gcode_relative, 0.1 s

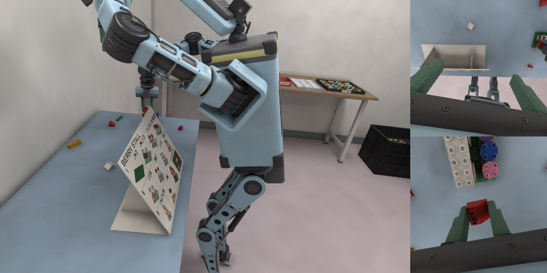R 507 -153 125, 1 1 -100, -94 -34 -1, 31. L 464 180 501, 0 0 -100, 2 -100 0, 110. Base. Camera -69 1030 681, 18 -86 -47, -96 -25 9

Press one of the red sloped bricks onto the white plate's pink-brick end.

T1 G91 G1 X8.0 Y-12.1 Z-1.8 A0.2 B0.0 C-1.3 S0.0
